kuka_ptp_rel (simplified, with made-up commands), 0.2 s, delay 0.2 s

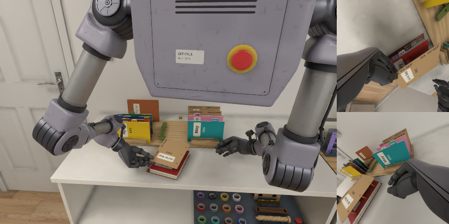R joints -12 -5 93 59 -59 -6, 352 -32 82, -19 86 -47, 98 13 -15, 4, tips 15 37 125, 21 57 125, 5 57 125, -12 57 122, -30 58 110. L joints -26 28 96 78 -66 72, 242 246 69, 6 -99 -12, -14 -12 98, 0, tips 16 -42 123, 21 -53 125, 5 -51 124, -12 -43 56, -28 -40 51. Torso joints 713. Base. Camera -479 -27 690, 86 23 -46, 25 -97 -2

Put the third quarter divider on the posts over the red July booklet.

L: PTP_REL {A1 -1.10, A2 -1.15, A3 2.77, A4 -5.63, A5 0.75, A6 2.72}
L: GRIP(0.5)
